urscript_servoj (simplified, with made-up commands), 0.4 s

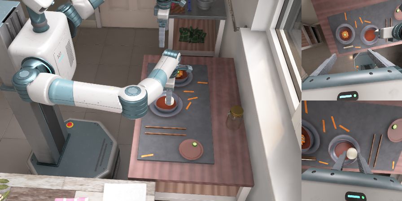R joints 94 12 -100 90 -86 82 -103, 606 21 109, 0 -1 -100, 0 -100 1, 44. L joints 115 45 -94 107 111 -97 63, 548 236 323, 0 0 -100, 0 -100 0, 128. Torso joints 594. Base. Camera 677 -1031 1255, -10 66 -74, 99 14 -1
right: servoj([1.6435, 0.2073, -1.7377, 1.5640, -1.5026, 1.4237, -1.7956])
right: rq_move(167)
left: servoj([2.0105, 0.7808, -1.6485, 1.8759, 1.9371, -1.6982, 1.1068])
left: rq_move(0)
set_torso([0.594])
set_base([0.000, 0.000, 0.0000])

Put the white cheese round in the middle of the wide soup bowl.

right: servoj([1.5904, 0.1249, -1.7769, 1.5410, -1.5480, 1.3668, -1.7296])
right: rq_move(170)
left: servoj([2.0095, 0.7803, -1.6488, 1.8773, 1.9363, -1.6966, 1.1083])
set_torso([0.595])
